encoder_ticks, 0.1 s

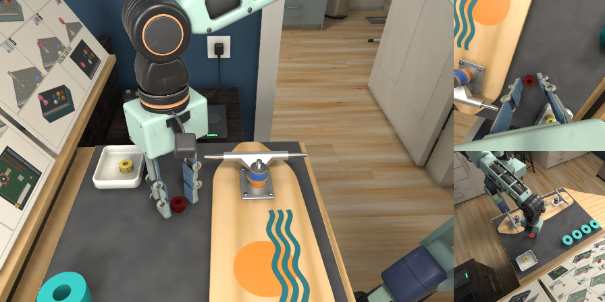R joints 60 55 59 80 -47 72 -106, 550 -250 40, 0 0 -100, 94 33 0, 39. Torso joints 274. Base. Camera 603 149 466, -25 -73 -64, -95 32 0
2726,2672,2724,2959,1508,2866,843,39,274,0,0,2048

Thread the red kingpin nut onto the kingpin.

2726,2672,2724,2959,1508,2866,843,19,274,0,0,2048
